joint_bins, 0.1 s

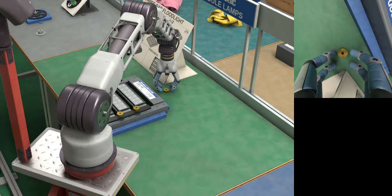R joints -2 69 62 0 49 -112, 957 20 15, -1 0 -100, -40 92 1, 35, tips 18 -26 146, 18 26 146, -18 25 146, -18 -26 146. Torso joints 488. Base. Camera -666 -590 1128, 76 33 -56, 40 -92 0

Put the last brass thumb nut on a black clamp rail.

128 128 128 128 128 128 69 128 129 129 128 128 128 128 128 129 128 128 128 128 128 128 128
